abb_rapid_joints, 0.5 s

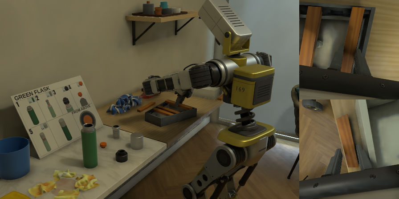R joints 68 64 -79 62 -80 83 -114, 451 -464 813, -8 24 -97, 95 33 0, 33. L joints 69 12 -87 106 -135 98 98, 419 -10 847, 41 6 -91, 14 -99 0, 25. Torso joints 375. Base. Camera -852 1203 1491, 74 -58 -34, -62 -79 0
T_ROB_R: MoveAbsJ [68.2,64.2,-79.4,62.0,-80.2,83.3,-114.0], vmax, fine, tool0;
T_ROB_R: g_MoveTo 32.9;
T_ROB_L: MoveAbsJ [69.1,12.3,-87.3,105.9,-134.8,97.6,98.2], vmax, fine, tool0;
T_ROB_L: g_MoveTo 24.9;
Set_torso [375.4];
Set_base [0.0,0.0,0.0];

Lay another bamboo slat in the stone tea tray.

T_ROB_R: MoveAbsJ [66.5,63.1,-79.6,60.4,-80.1,81.4,-115.0], vmax, fine, tool0;
T_ROB_L: MoveAbsJ [68.1,12.4,-88.2,105.1,-136.0,96.4,98.2], vmax, fine, tool0;
T_ROB_L: g_MoveTo 0.0;
